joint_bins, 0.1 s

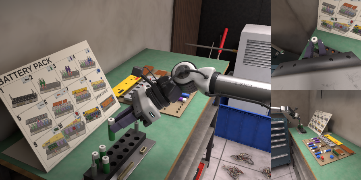R joints -95 94 92 108 131 50 -59, 765 400 159, 72 38 -58, 47 -88 0, 17. Torso joints 620. Base. Camera 503 918 557, 33 -83 -45, -93 -37 0

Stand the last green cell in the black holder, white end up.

128 120 133 127 139 126 126 21 130 128 128 128
